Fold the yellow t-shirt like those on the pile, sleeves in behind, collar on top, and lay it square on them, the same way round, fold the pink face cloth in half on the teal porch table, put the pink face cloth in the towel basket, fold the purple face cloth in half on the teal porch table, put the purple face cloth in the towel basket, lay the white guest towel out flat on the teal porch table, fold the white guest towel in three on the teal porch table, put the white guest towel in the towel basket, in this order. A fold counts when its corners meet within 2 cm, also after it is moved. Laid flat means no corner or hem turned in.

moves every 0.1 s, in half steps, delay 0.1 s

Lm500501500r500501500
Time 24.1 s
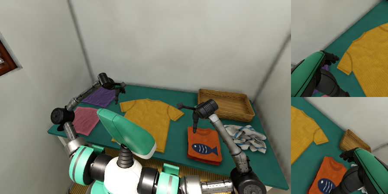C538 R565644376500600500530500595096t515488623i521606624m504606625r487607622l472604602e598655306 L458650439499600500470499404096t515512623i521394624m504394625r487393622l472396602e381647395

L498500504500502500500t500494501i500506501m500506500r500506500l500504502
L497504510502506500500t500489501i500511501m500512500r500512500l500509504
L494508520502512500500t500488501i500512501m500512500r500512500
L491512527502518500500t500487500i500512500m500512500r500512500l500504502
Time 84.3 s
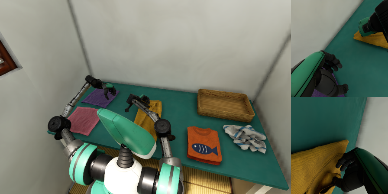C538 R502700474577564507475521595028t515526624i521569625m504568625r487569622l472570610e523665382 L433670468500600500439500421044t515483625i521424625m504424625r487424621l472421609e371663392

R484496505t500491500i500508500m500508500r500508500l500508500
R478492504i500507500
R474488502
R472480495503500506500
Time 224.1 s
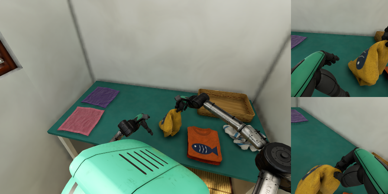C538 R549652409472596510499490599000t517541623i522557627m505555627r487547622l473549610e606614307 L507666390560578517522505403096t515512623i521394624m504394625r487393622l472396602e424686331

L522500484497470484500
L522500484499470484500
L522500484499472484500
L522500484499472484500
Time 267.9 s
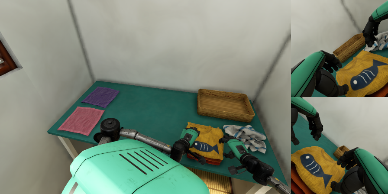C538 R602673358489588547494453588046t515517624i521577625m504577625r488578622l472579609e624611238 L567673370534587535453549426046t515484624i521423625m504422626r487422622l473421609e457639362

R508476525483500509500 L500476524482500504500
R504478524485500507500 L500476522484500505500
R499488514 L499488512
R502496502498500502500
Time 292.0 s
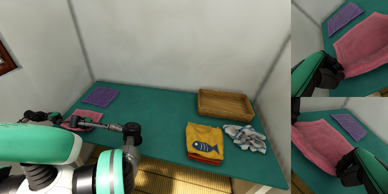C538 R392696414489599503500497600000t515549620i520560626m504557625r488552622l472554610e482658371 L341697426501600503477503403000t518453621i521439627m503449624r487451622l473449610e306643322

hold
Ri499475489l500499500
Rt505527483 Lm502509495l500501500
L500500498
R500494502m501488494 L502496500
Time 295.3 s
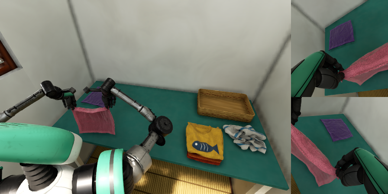C538 R442646413489598486475511596000t516549620i521560626m503556625r488550622l472552610e519640364 L389647412500599489502489401000t518453622i521439627m503448624r487451622l473450610e324622344

hold
hold
R499504506 L499502506
R501508512 L501506512500498498500
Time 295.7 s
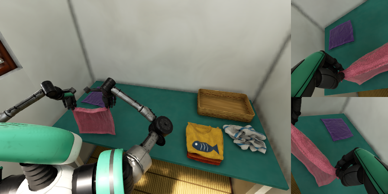C538 R441646413490598486475511596000t516549620i521560626m503556625r488550622l472552610e519640364 L389648412500599489502489401000t518453622i521439627m503448624r487451622l473450610e324622344

R500512520 L500510520
R500516526 L500514526
R501522532 L499518532
R501524536500500502500 L499522536
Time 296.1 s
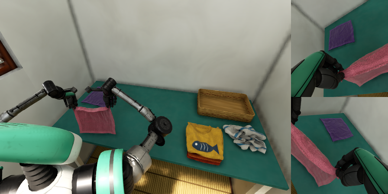C538 R441649418490598486475511596000t516549620i521560626m503556625r488550622l472552610e518641364 L389650417501599488503488401000t518453622i521439627m503448624r487451622l473450610e326624346

R501526538 L499526538e515504511
R500526540 L499528538
R500526540 L501526538
R499526538 L501526538
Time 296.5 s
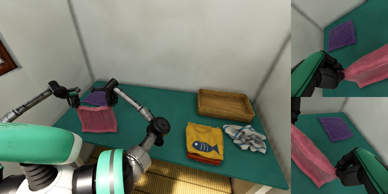C538 R441655426489598485475512596000t516549620i521560626m503556625r488550622l472552610e515643366 L388656425501599488503488401000t518453622i521439627m503448624r487451622l473450610e329625348

R499526538 L501526538
R501526538 L498526540
R501526538 L499526538
R501526538e489500507 L501526538
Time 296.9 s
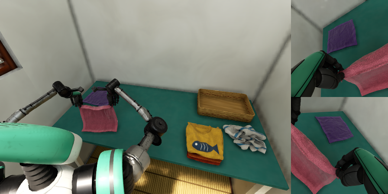C538 R441661435489598485475512596000t516549620i521560626m503556625r488550622l472552610e512645367 L388662434501599488503488401000t518453622i521439627m503448624r487451622l473450610e334628351

R499528536502500500500 L499528538
R499528536 L499530536502500500500
R501528536504500500500 L499528536504500500500
R499530534 L501530534504500500500
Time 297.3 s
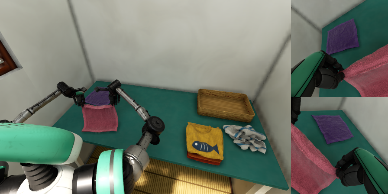C538 R441667443489598486475511596000t516549620i521560626m503556625r488550622l472552610e509646369 L388668442501599489502489401000t518453622i521439627m503448624r487451622l473450610e340631354

R499532532504500500500 L501532532506500501500e519506508
R501534532506500501500 L499534532
R499536528506500501500 L499534530506498501500
R500538526506500501500 L502538526
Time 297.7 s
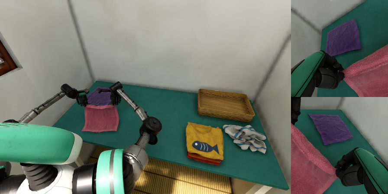C538 R441675450489599489475508597000t516549620i521560626m503556625r488550622l472552610e506648369 L388675449500600492502492400000t518453622i521439627m503448624r487451622l473450610e344633356

R500538522 L500540520506500499500
R501542514504500500500 L499542514
R500544502 L498544504
R501544490 L501544492
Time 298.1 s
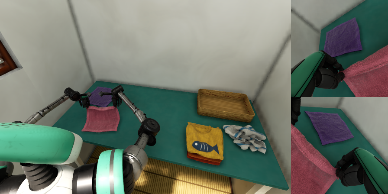C538 R441684455489599492475505597000t516549620i521560626m503556625r488550622l472552610e505652369 L388684454501600495502495400000t518453622i521439627m503448624r487451622l473450610e346637357

R500540480 L500540480
R501536472 L501536472
R499530466498500500500 L501530464498500500500
R499526462496500500500 L502526460
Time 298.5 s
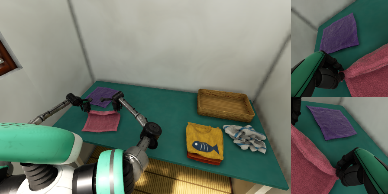C538 R441692450489599492475505597000t516549620i521560626m503556625r488550622l472552610e508656366 L388693449501600495502495400000t518453622i521439627m503448624r487451622l473450610e341642354

R501520462496500500500 L499520464496500500500e475502490
R501514468 L501514470
R500510476498500500500 L500508476
R500506482 L500506482498500500500
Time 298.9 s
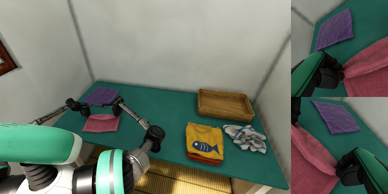C538 R441697443489599491476507597000t516549620i521560626m503556625r488550622l472552610e512658363 L388697442501600493502493400000t518453622i521439627m503448624r487451622l473450610e336642352

R499502490498500500500 L499502490
R500500496 L500500496
hold
hold
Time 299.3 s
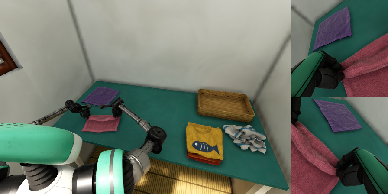C538 R441697441489599490476508597000t516549620i521560626m503556625r488550622l472552610e513658362 L388698440501600493502492400000t518453622i521439627m503448624r487451622l473450610e335643351

R500500496e504494500 L500500498
R499502490 L498502496
R497502486500502502500 L497504492500502502500
R496504482500504502500 L497506490500504502500
R496506476502504500500 L497506486500506500500
